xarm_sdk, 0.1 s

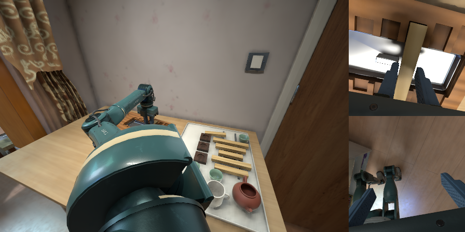R 336 -344 1115, 0 0 -100, 0 -100 0, 110. L 85 749 855, 1 1 -100, 73 -69 0, 28. Base. Head 75 29. Camera 53 88 1269, 23 85 -48, 96 -27 0
right.set_servo_cartesian([335.7, -344.0, 1114.9, -180.0, 0.0, 0.0])
right.set_gripper_position(850)
left.set_servo_cartesian([84.5, 749.5, 855.5, -180.0, -0.5, 46.5])
left.set_gripper_position(216)
base.move(0.0, 0.0, 0.0)
head.move(74.6, 28.7)

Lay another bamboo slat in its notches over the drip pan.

right.set_servo_cartesian([335.7, -344.0, 1114.8, -180.0, 0.0, 0.0])
left.set_servo_cartesian([84.5, 749.5, 858.4, -180.0, -0.5, 46.5])
left.set_gripper_position(293)
head.move(74.5, 28.6)
